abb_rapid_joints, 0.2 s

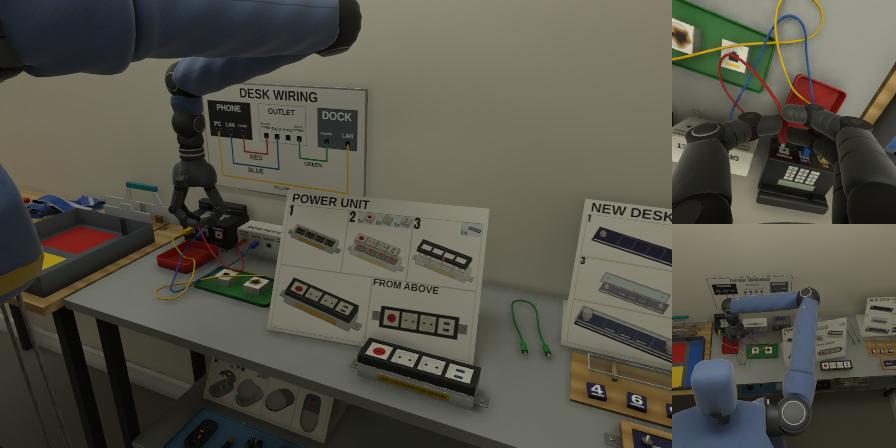R joints 91 16 -107 101 -72 -3 70, 692 49 122, 0 1 -100, -25 97 1, 1, tips 0 -14 158, 15 6 160, -15 14 160. Torso joints 807. Base. Camera -187 -763 593, 83 40 -38, 43 -90 0
MoveAbsJ [90.8,16.1,-107.4,101.1,-72.3,-2.7,69.8], vmax, fine, tool0;
g_MoveTo 1.4;
Set_thumb [0.0,-14.1,157.8];
Set_index [15.2,5.9,160.2];
Set_middle [-15.2,13.7,159.8];
Set_torso [807.2];
Set_base [0.0,0.0,0.0];

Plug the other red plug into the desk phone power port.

MoveAbsJ [88.6,15.6,-106.3,97.8,-70.8,-3.9,75.4], vmax, fine, tool0;
g_MoveTo 0.0;
Set_thumb [0.0,-7.8,154.3];
Set_index [15.2,0.5,156.3];
Set_middle [-15.2,8.1,157.2];
